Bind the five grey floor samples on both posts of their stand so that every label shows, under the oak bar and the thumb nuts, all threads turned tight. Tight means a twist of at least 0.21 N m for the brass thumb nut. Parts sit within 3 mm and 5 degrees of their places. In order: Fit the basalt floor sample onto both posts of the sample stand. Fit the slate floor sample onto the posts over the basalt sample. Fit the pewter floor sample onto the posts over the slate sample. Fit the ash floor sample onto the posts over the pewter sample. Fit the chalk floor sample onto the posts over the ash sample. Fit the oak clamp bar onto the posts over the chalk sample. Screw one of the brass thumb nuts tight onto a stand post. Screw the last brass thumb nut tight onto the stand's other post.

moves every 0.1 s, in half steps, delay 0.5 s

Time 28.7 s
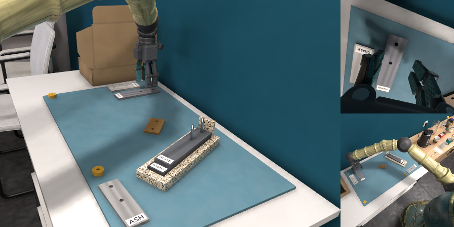C527 R477613545500600500553500415067e467508433

hold
hold
hold
hold
R500500500
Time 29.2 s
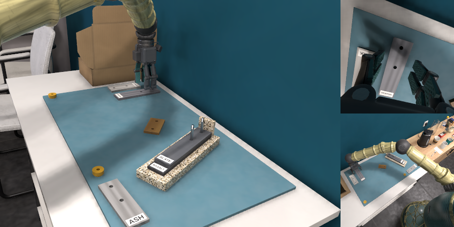C527 R476616547500600500553500415067e465511436

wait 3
R496514499e504510499
R492530498e504516499
R494536498
R498530499
R498518499
hold
hold
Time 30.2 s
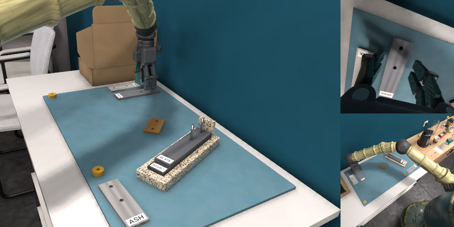C527 R476617547500600500553500415067e465512436

R500498500500500500471
hold
hold
hold
